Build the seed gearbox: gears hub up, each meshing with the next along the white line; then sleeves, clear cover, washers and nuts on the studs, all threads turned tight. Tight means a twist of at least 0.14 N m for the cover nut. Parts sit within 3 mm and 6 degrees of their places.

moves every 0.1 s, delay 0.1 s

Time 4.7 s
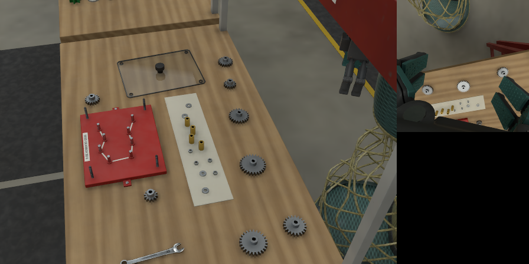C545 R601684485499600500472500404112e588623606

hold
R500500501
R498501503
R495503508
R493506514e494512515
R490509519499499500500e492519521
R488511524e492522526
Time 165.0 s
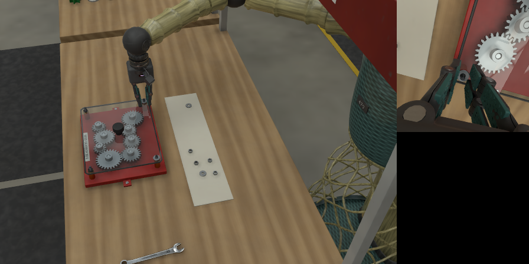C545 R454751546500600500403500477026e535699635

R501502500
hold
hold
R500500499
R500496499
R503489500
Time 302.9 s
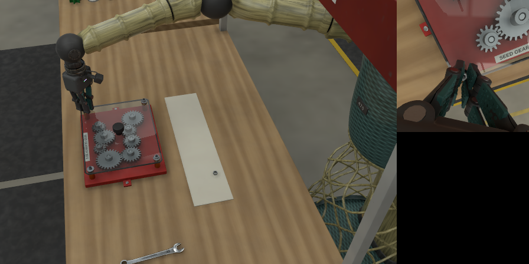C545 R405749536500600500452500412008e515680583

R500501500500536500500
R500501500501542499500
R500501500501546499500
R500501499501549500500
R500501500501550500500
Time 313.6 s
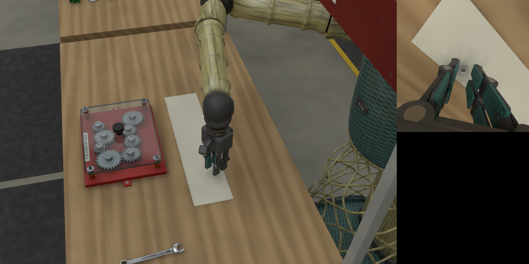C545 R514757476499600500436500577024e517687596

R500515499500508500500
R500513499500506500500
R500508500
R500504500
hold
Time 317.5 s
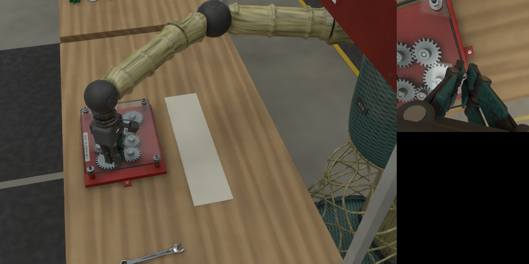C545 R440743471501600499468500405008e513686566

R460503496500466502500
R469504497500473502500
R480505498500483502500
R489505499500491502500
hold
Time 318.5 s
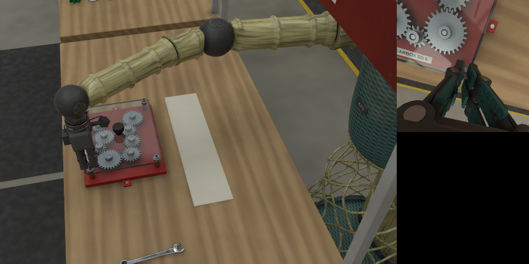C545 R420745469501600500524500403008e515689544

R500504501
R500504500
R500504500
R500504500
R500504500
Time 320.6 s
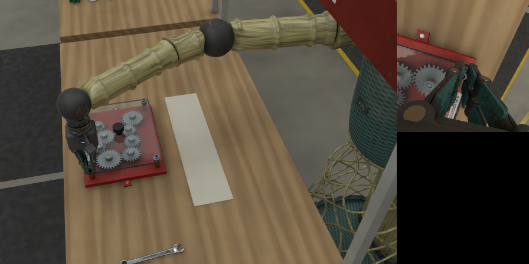C545 R420748470499600499401499486008e515691545

R500505499501551500500
R500505499500551500500
R500505499500552499500
R500505500501552499500
R500505499501552500500
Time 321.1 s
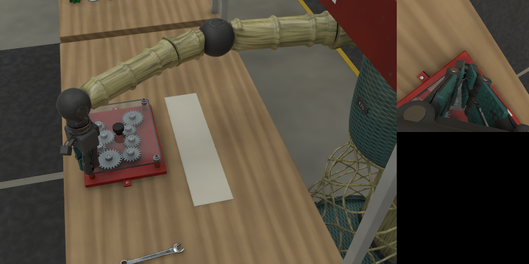C545 R420748470500600500432500573008e515690545

R500505500501552500500
R500504500500552499500
R500504500500552499500
R500504500501552500500
R500504500501552499500
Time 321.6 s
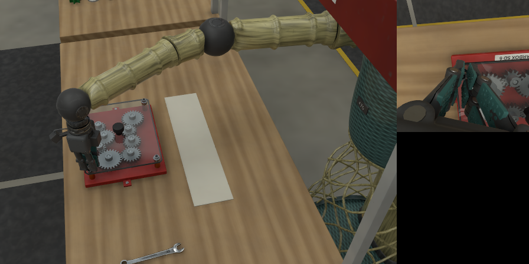C545 R420748470499600500514500599008e515689545

R500503499501552499500
R500503499501552499500
R500503500501551500500e500503499
R500503500501551500500
R500502500500552499500
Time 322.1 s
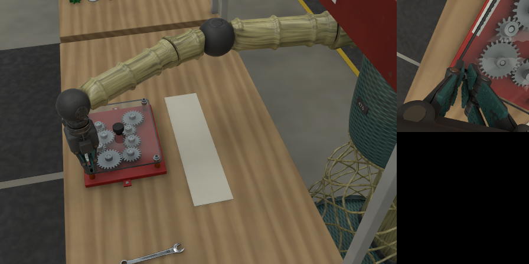C545 R420748470500600501590500544008e515689544

R500502500500552499500
R500502500501547500500
R500502500501539500500
R500502499501529499500
R500502499500520499512
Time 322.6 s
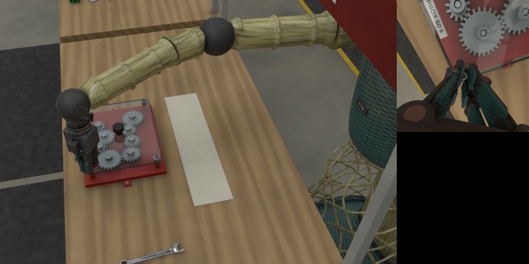C545 R420748470500600500588500453008e515689544

R500502499500511500500
R500501500500502500500
R501500500500492500500
R501499500500483500500
R500500500500472500500
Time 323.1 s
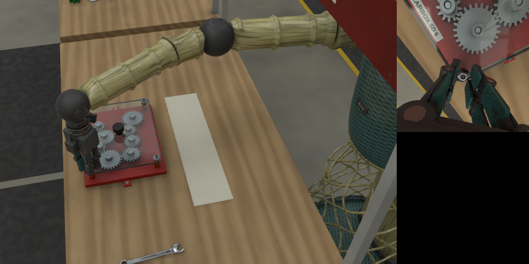C545 R420749470500600500586500449020e515689544

R500500500500462500500
R500500499500455500500
R500499499499452500500
R500500500499451500500
R500500500499450501500
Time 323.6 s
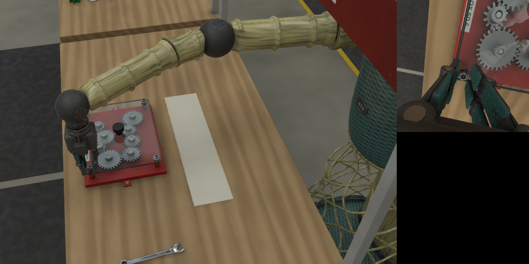C545 R420749469501600500597499525020e515689543

R500500500499450501500
R501499500500451501500
R501500500500451500500
R500500500500450500500
R500500500499451500500
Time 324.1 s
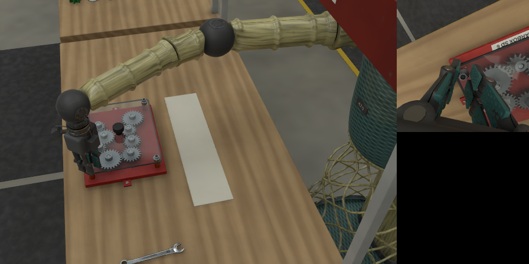C545 R420749470500600501536499593020e515689544

R500500500499451501500
R500500500499450501500
R500499500500450500500
R500499500500451500500
R501500499499451500500
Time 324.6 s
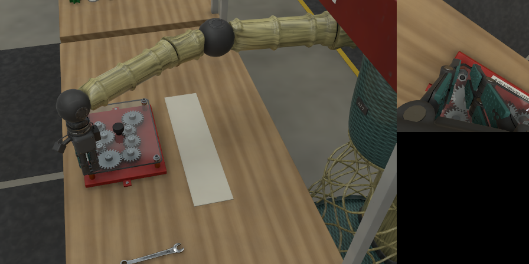C545 R420749470500600500445500583020e515690544

R501500500499451500500
R500500500500451501500
R500500500500450501500
R500499500500450500500
R500499500499451500500
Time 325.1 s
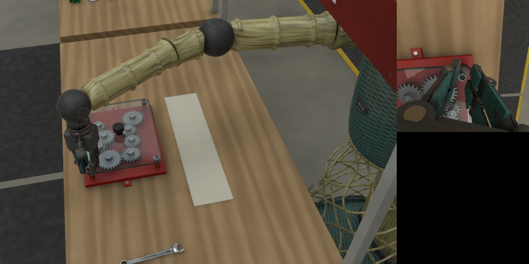C545 R420749469499600500401499514020e515690545

R500500499499451500500
R501500500500450500500e500504499
R501499500500450500500
R500500500499452500500
R500499500499454501500
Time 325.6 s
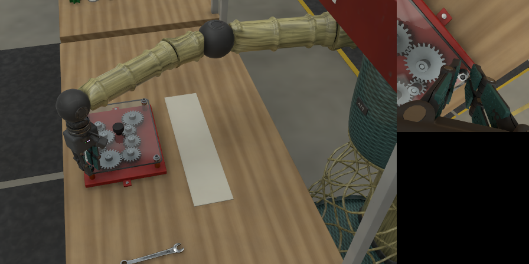C545 R420749470500600499438500421020e515691545

R500500500500461501500
R500499500500471500480
R500499499500483500500
R500500499500493500500
hold
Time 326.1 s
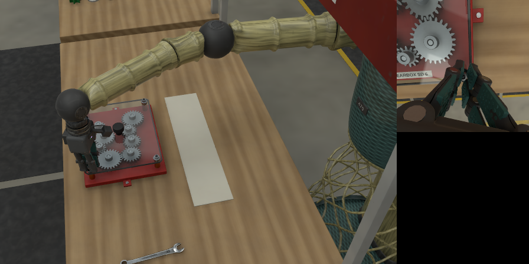C545 R420749470500600500489500401008e515691544

hold
R500499500500506500500
R500498500500513500500
R500498500500522500500
R500498499500530500500
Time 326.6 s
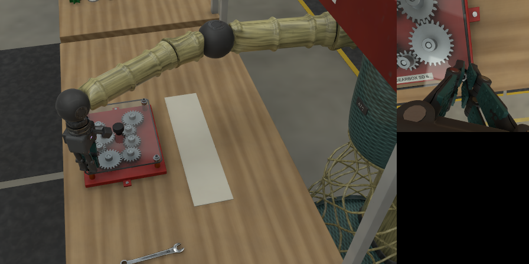C545 R420749470501600499476500403008e515691545

R500498499501539500500
R500498499501546500500
R500498499500549500500
R500498500500550500500
R500498500501550500500
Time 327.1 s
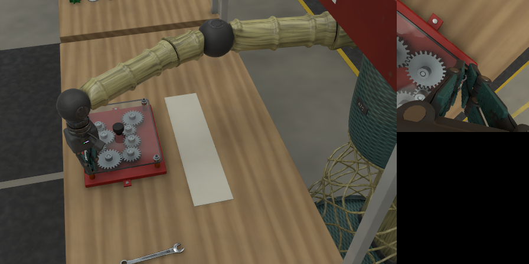C545 R420749470500600499413499450008e515691545

R500498499501550500500
R500498499500550500500
R500498499500550500500
R500499500501550499500e501503497
R500499499501550499500
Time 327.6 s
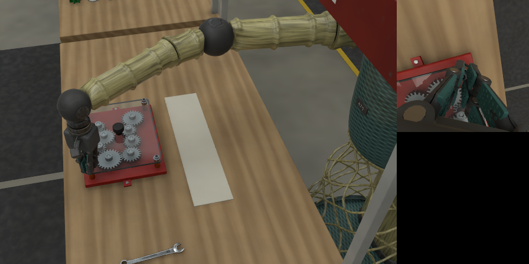C545 R420749470499600500409499541008e515690546

R500499499501549500500
R500499499501549500500
R500499500500550500500
R500499500501550500500
R500499500501550500500
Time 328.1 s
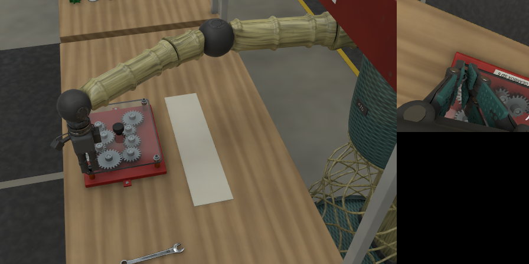C545 R420749470499600500481500598008e515690545

R500499499500549500500
R500499500500549499500
R500499500501550499500
R500499500501549499500
R500499500501549500500
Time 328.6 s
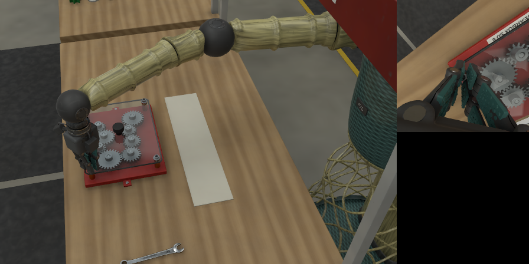C545 R420749470500600501568500573008e515690544

R500499500501549500500
R500499500501550500500
R500499500501550500500
R500499500501548499500e501502498
R500499500501542499500
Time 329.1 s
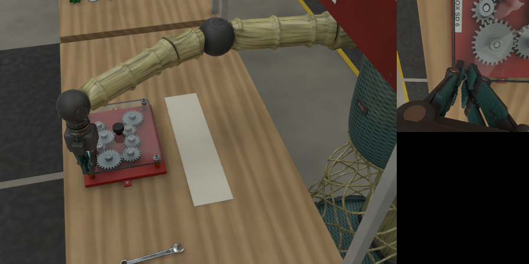C545 R420749470500600500599500487008e515689544

R500499500501535500500
R500499500500525500500
R500499500500516500512
R500499500500506500500
R500499500500497500500
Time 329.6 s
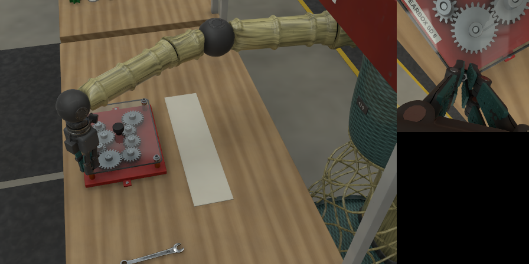C545 R420749470500600500581500442008e515689544

R501500500500488500500
R501500500500479500500
R500500500500468500500
R500500499500459500500
R501500499500453500500
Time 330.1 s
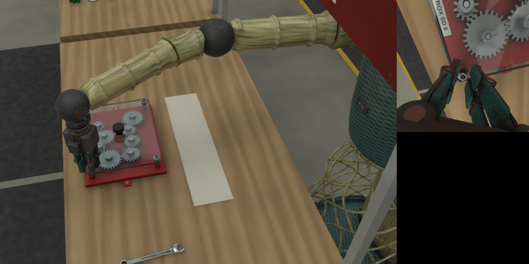C545 R420749470501600500597499477020e515689544

R501500500499451501500
R500499500499451501500
R500499500499451500500
R500500499500450500500
R500500500500450500500
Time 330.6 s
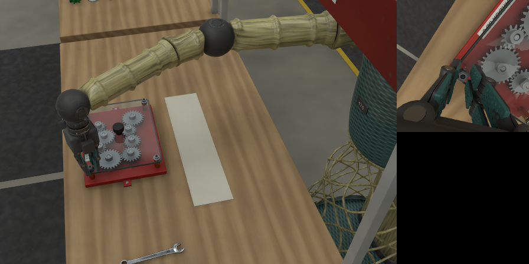C545 R420749470500600500576500565020e515689544

R500499500499451500500
R500499500499451500500
R501500500499450501500
R501500500499450501500
R500499500500451500500
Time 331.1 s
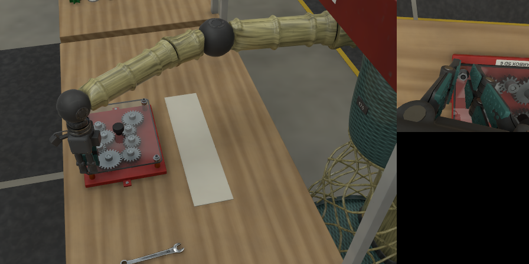C545 R420749470499600500492500600020e515690545

R500499500500451500500
R500500499499451500500
R500500500499451501500
R500499500500450501500
R500499500500450500500
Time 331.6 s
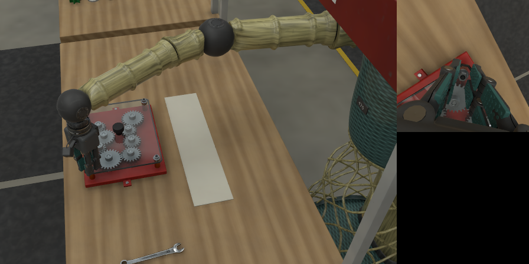C545 R420749470499600500414499552020e515690545

R501499499500451500500e501505501
R501500500499451500500
R500500501499451500500
R500499500499450500500
R501500499500450501500
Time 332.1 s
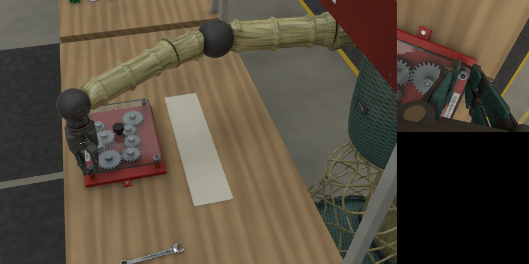C545 R420749470500600499408500461020e515691545

R500500499500451501500
R499499500500453500500
R500499500500456500500
R501500499500465500500
R501500500500476500480
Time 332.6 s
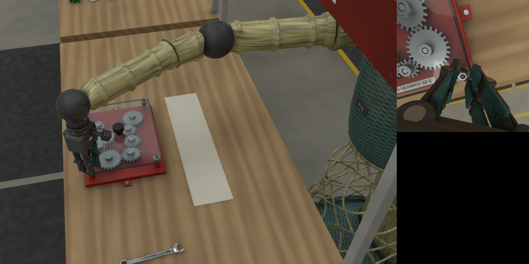C545 R420749470500600500472500404020e515691545

R500500500500487500500
hold
hold
R500499500500500500500
hold
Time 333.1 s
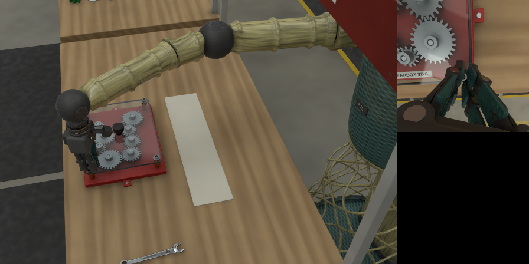C545 R420749470500600500488500401008e515691544

hold
hold
hold
R500499499500506500500
R500499499500513500500
R500499499500521500500
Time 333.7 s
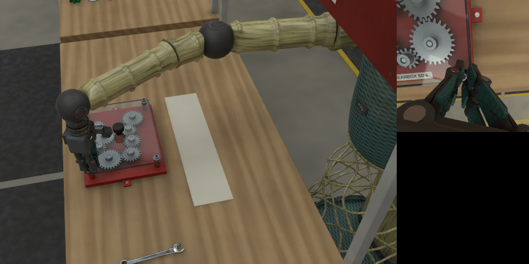C545 R420749470501600500482500402008e515691544

R500499499500529500500
R500499499500539500500
R500499499501546500500
R500499499501549500500
R500499499500550500500
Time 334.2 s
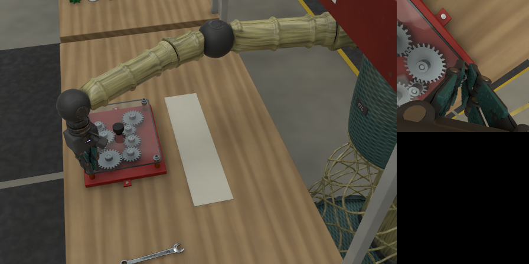C545 R420749470500600500424500435008e515691545

R500499499500550500500
R500499499501550500500
R500499499501550500500
R500499499500550500500
R500499499500550500500
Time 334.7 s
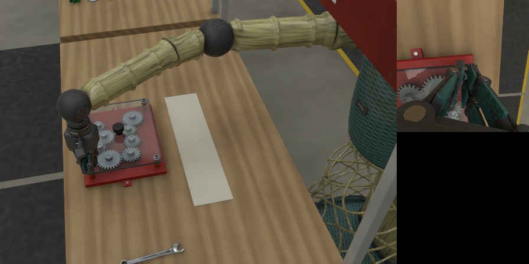C545 R420749470499600500403499524008e515690545

R500499499501550499500
R500499499501549499500e501502496
R500499499501549500500
R500499499501550500500
R500499499501550500500
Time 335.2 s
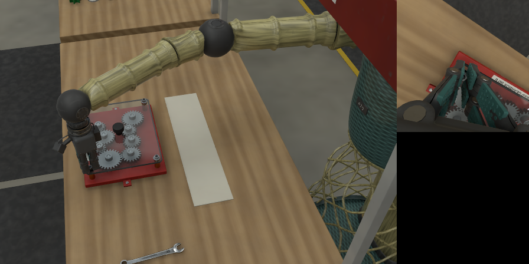C545 R420749470500600500463500593008e515690545

R500499499501550500500
R500499499500550500500
R500499499500550500500
R500499499501549500500
R500499499501549499500
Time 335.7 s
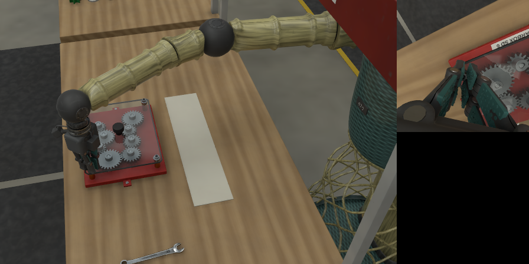C545 R420749470500600500554500584008e515690545

R500499499501550499500
R500499499501550500500
R500499499501549500500
R500499499501549500500
R500499499501549500500e501501500
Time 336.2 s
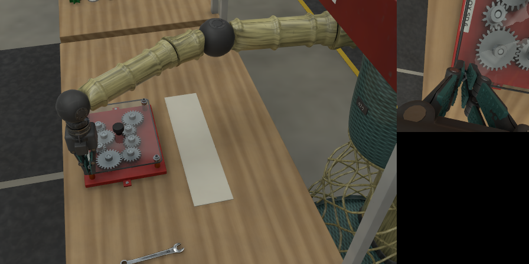C545 R420749470500600500600500506008e515689544

R500499499501543500500
R500499499500535500500
R500499499500525500500
R500499499500516500512
hold
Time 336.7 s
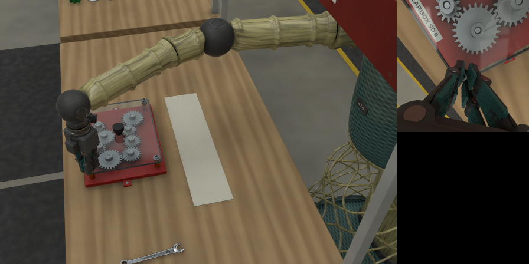C545 R420749470500600500582500443009e515689544

R501500500500498499500
R501500500500488500500
R500500500500479500500
R500500500500468500500
R501500500500458500500
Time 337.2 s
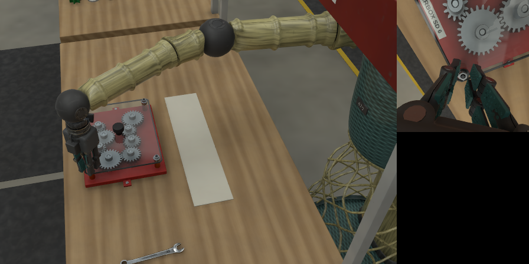C545 R420749470501600500592499461020e515689544

R501500500500453501500
R500500500499452501500
R500500500499451500500
R500500500500450500500
R500499499500450500500
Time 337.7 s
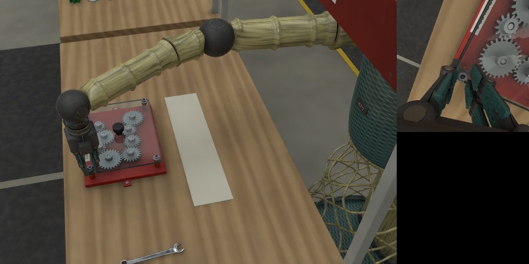C545 R420749470500600500588500548020e515690544

R500499500499451500500
R500500500499451501500
R500500500500451501500
R501500500500450500500
R501499500499450500500
